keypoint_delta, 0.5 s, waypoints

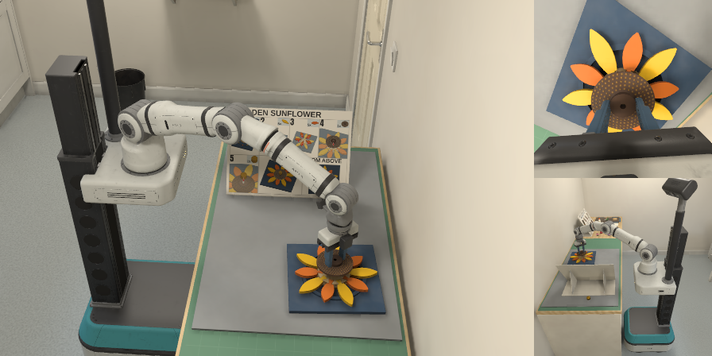R 214 1248 1248, 0 100 0, 82 0 57, 40. Base. Camera 1339, 1 61 79, 100 -1 0

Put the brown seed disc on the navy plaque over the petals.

R500510500507500504494500495 B500500500
